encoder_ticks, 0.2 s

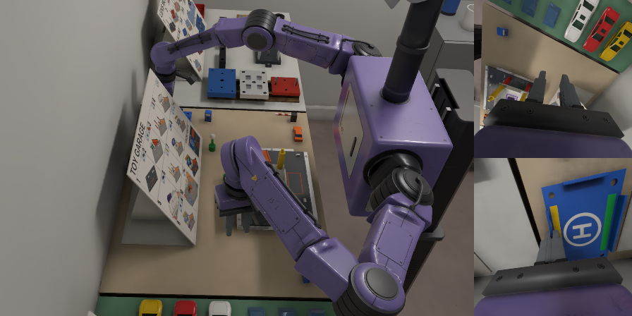R joints 107 9 -15 50 32 -67 -3, 633 -396 20, 0 0 -100, -2 100 0, 3. L joints 111 68 83 126 -37 -118 23, 399 241 203, 0 0 -100, 96 28 0, 30. Torso joints 714. Base. Camera 438 909 1058, -3 -72 -69, -100 -1 6
3262,2150,1880,2619,2414,1283,2015,3,3307,2827,2993,3480,1625,708,2312,30,714,0,0,2048

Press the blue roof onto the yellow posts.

3264,2151,1880,2617,2414,1280,2016,0,3307,2827,2993,3480,1625,708,2312,30,714,0,0,2048
